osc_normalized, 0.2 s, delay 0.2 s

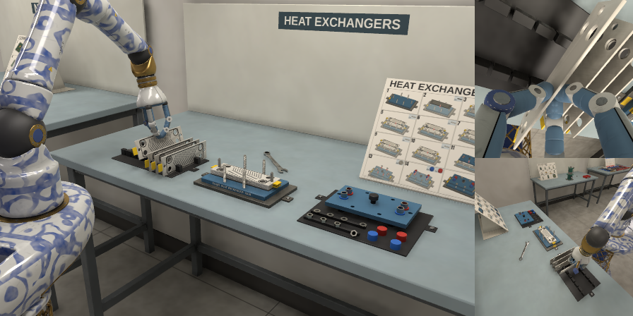R 522 -108 88, -9 -21 -97, -37 -90 23, 0, tips 0 -9 146, 4 5 146, -6 5 145. Base. Camera -675 -660 496, 91 23 -35, 24 -97 -1

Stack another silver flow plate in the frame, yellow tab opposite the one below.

[0.028, 0.079, -0.019, -0.182, 0.064, -0.002, 0.71, 0.000, 0.000, 0.000, 0.000, 0.000, 0.000, 0.000, 0.000, 0.000, 0.000, 0.000, 0.000]
